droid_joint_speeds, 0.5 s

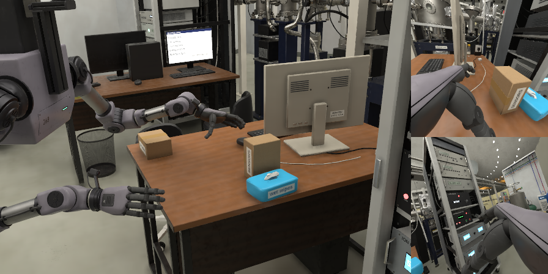R joints -32 10 139 158 19 -98, 409 -162 923, 81 45 -37, 59 -65 48, 96, tips 15 -12 123, 26 105 124, 5 106 125, -16 106 122, -40 102 103. L joints 6 39 105 41 -49 52, 580 404 898, 40 -55 -73, -87 -49 -10, 96, tips 15 37 107, 29 -132 104, 5 -134 106, -19 -133 102, -45 -125 81. Torso joints 390. Base. Camera 696 -1085 1460, -13 93 -36, 99 11 -5

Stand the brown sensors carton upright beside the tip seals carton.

[0.00, 0.00, 0.00, 0.00, 0.00, 0.00, 0.00, 0.000, 0.000, 0.000, 0.000, 0.000, 0.000, 0.000, 0.000, 0.000, 0.000, 0.000, 0.000, 0.000, 0.000, 0.000, 0.42, -0.15, -0.77, 1.10, 0.21, -0.80, 0.00, 0.000, 0.000, 0.000, 0.000, 0.000, 0.000, 0.000, 0.000, 0.000, 0.000, 0.000, 0.000, 0.000, 0.000, 0.000, 0.000, 0.000, 0.000, 0.000]
